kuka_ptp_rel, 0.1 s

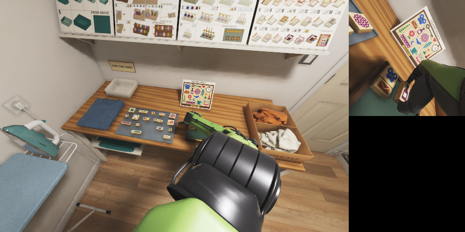R joints -6 45 70 -65 59, 318 -623 79, -33 -21 -92, 47 -88 3, 31, tips 15 15 124, 15 78 126, 6 44 71, -10 40 63. Torso joints 856. Base. Head -52 49. Camera 98 -62 829, 41 -52 -75, -78 -62 0

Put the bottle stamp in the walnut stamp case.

PTP_REL {A1 0.40, A2 -0.38, A3 -1.15, A4 1.00, A5 0.11}
GRIP(26.9)
